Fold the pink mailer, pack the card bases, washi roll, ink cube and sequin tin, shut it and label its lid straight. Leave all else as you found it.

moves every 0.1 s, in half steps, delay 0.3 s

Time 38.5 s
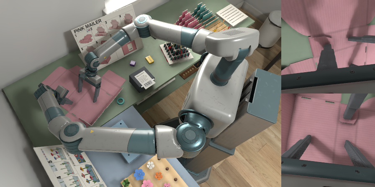C562 R425794402476590465418500557109e511714471 L402792392520594528553466577000e441703311

R518424519504500501500 L512412509499492498500
R533394516505500502461 L524398506498480494540
R568400511517502505500 L540408498492454484540e497440474
R600422506528504507460e513450529 L554434491486428473540e499446468
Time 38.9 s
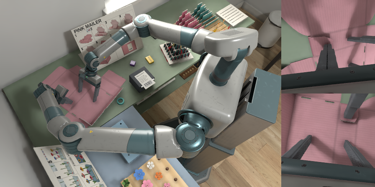C562 R425793403476591465418500557101e512713472 L402789392520594528553466578010e441701310

R626450501538506510460e518418532 L563464486483410466540e500456466
R639470496543508512467 L566486482482402462540
R647488495545508513500 L565506481482398462540
R652504492545508511500 L565520481481398460540
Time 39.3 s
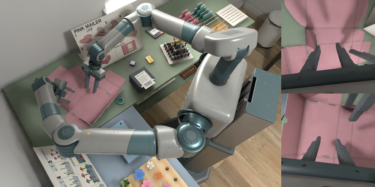C562 R435776406473593474419493558033e515701480 L408774392520594529530466589050e440690304

R651518494546508511500 L565532481479400461535e503490473
R647526494546508509500 L564540483479404461500e502494482
R628528494541508507500 L555540487483416466500e502498487
R605524496532506505500 L543532489489434474500e500500494
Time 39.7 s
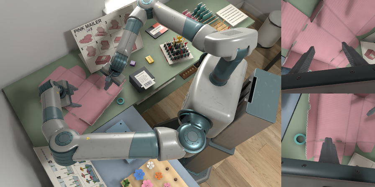C562 R460773405465594500423471557000e515690481 L419774389522592532467476591090e441684296

R565516498520504503500 L527520492492460484500
R533508498
hold
hold
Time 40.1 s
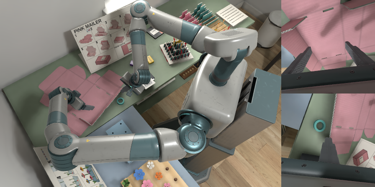C562 R482777404460589523427454551000e506692468 L428781387524591535422496563108e441682292

R503500501
hold
hold
R503500501 L504498501
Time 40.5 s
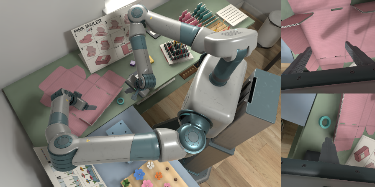C562 R486779404460587527428451549000e504693465 L430782386524590535418500557108e441682292

R502502499 L504496501
hold
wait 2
R493522509 L505526502
R483544519501500502500 L506552504
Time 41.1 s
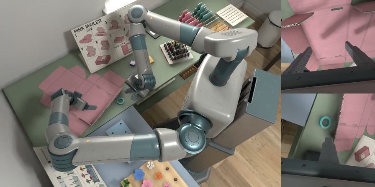C562 R486779404460587527428452549000e504693465 L430782386524590535418500557108e441682292

R479558525e512534515 L506568504
R478556523e510526516 L504560505
R486536516e507516508 L505548502
Re505508509 L504536501
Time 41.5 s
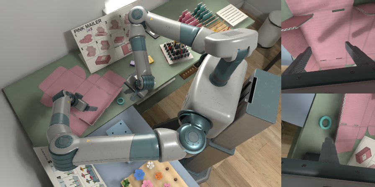C562 R484784405460587528428451549000e505696465 L430787386524591535418500557108e441684293

L504520499
hold
hold
hold
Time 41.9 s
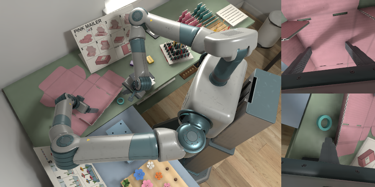C562 R482790408459587528428451549000e506699467 L430794387524590535418500557108e441690294

R500500500
hold
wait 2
R498500501
hold
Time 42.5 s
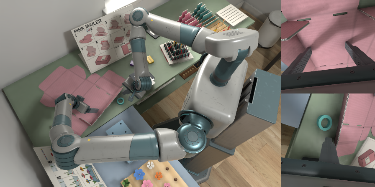C562 R482790408459587528428451549000e506699467 L430794387524590535418500557108e441690295

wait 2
R497506503
R492512507
R479500518
R463480528502498499500
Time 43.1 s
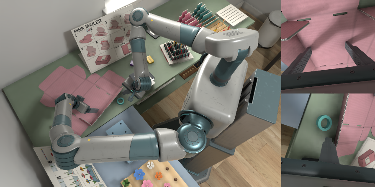C562 R481790408459587528428451549000e506699467 L430794387524590535418500557108e441690295

R452468537507486495500
R445470535514470491500
R441472526519460487500
R436474512521456486500
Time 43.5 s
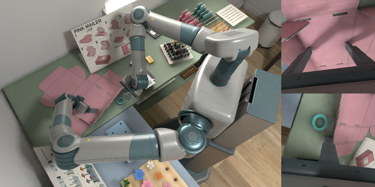C562 R477789411459587528428451548000e507698469 L430794387524590535418500557108e441690295

R435474490521456486500e481446466
R434478471521456486500e471450444
R440486447521456486500
R449496431521456486500
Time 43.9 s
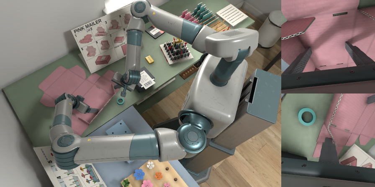C562 R465784414460587528414454521000e507686469 L430794387524590535418500557108e441690295

R468506424521454486500
R484512427521454486500
R499516439521454486500
R508518450519456487500
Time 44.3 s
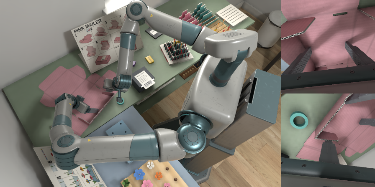C562 R456783406460587528409460495000e502681459 L430794387524590535418500557108e441691294

R511516466519456487500
R510506480519458487500
R505478492513470489500e498464484
R505448507505480490500e510444511
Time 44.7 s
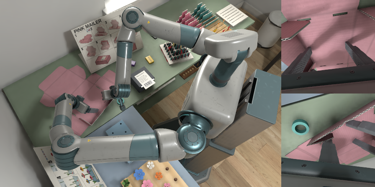C562 R456786395460587528411470465000e497681447 L430794387524590535418500557108e441691295

R505434538495478481500
R511438572488470466500
R515452595482462457500e570438628
R516466603481458454500e572460623
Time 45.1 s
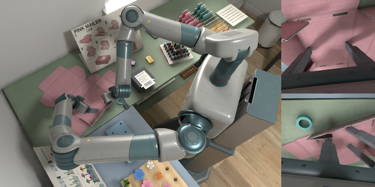C562 R457781394461588527417479448000e496675443 L430794387524590536418500557108e441690295

R520480608480456456500e572488616
R527490616481458458500
R535502626485466465500
R545516629489476474500
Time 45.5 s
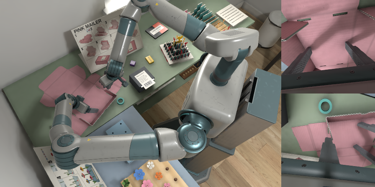C562 R459774410480597512428493431000e507664463 L430794387524590535418500557108e441690295

R549534625494486483500
R553548621e566534576
R544560599e550536556
R530566566502498499500e527538533
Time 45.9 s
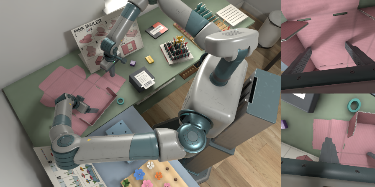C562 R465774431498600500441499419000e519667482 L430794387524590535418500557108e441690295

R514558533e507534512
R507536512
R501514504
hold
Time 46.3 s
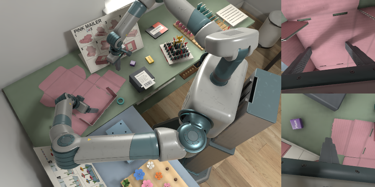C562 R472785447500600500443500418000e529674493 L430794387524590535418500557108e441690295

hold
R500516500
R500532500
R500540500
R498534501
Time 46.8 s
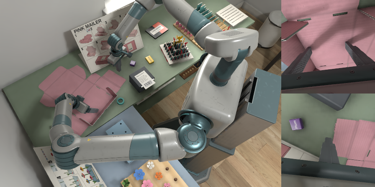C562 R472788448500600500443500418000e529676493 L430794387524590535418500557108e441690295

R498524501
R499516496
R495508491
R491502486
